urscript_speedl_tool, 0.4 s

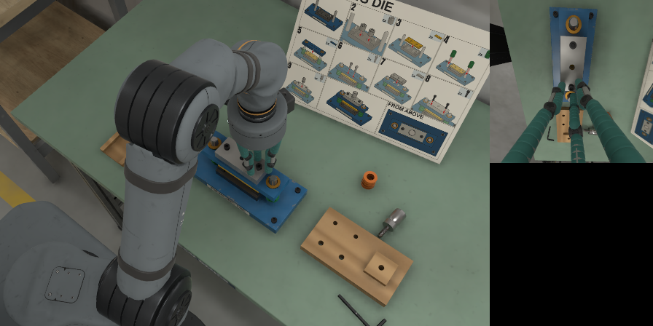R -6 840 458, 0 100 0, -12 0 99, 25. Camera 970, -4 88 48, 100 4 0

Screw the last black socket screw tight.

speedl(in_tool([0.000, 0.000, 0.001, 0.00, 0.00, 0.00]), a=5)
rq_move(254)
